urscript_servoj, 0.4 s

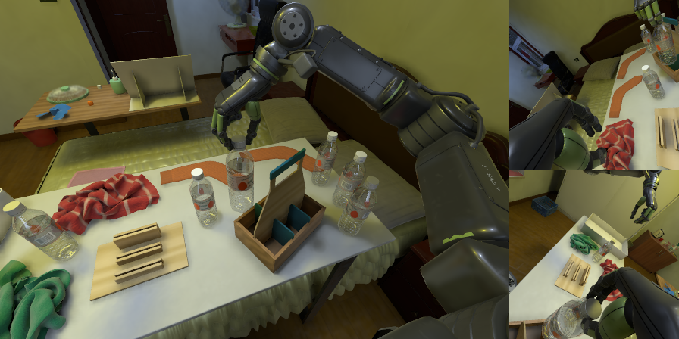R joints 93 43 -68 90 115 -83 -33, 473 -125 1163, -2 2 -100, 8 100 2, 24, tips 15 26 124, 24 66 125, 6 64 125, -11 43 56, -22 42 50. L joints 100 55 -69 64 110 -84 -37, 563 342 1218, 8 -9 -99, -62 78 -13, 23, tips 15 -28 124, 24 -65 126, 6 -66 126, -10 -41 66, -22 -39 59. Torso joints 459. Base. Camera 103 -27 1433, 69 -25 -68, -34 -94 0
servoj([1.6189, 0.7430, -1.1793, 1.5702, 1.9993, -1.4521, -0.5768]) # right
rq_move(192) # right
set_thumb([0.015, 0.026, 0.124]) # right
set_index([0.024, 0.066, 0.125]) # right
set_middle([0.006, 0.064, 0.125]) # right
set_ring([-0.011, 0.043, 0.056]) # right
set_little([-0.022, 0.042, 0.050]) # right
servoj([1.7495, 0.9588, -1.1964, 1.1252, 1.9225, -1.4716, -0.6464]) # left
rq_move(194) # left
set_thumb([0.015, -0.028, 0.124]) # left
set_index([0.024, -0.065, 0.126]) # left
set_middle([0.006, -0.066, 0.126]) # left
set_ring([-0.010, -0.041, 0.066]) # left
set_little([-0.022, -0.039, 0.059]) # left
set_torso([0.459])
set_base([0.000, 0.000, 0.0000])

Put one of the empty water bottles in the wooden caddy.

servoj([1.5824, 0.7833, -1.1581, 1.3301, 2.0738, -1.6621, -1.0051]) # right
rq_move(231) # right
set_thumb([0.016, 0.038, 0.122]) # right
set_index([0.023, 0.059, 0.124]) # right
set_middle([0.006, 0.060, 0.123]) # right
set_ring([-0.011, 0.044, 0.055]) # right
servoj([1.7509, 0.9596, -1.1958, 1.1256, 1.9229, -1.4732, -0.6457]) # left
set_middle([0.006, -0.066, 0.125]) # left
set_ring([-0.010, -0.041, 0.065]) # left
set_little([-0.021, -0.039, 0.059]) # left
set_base([0.000, 0.000, 0.0003])
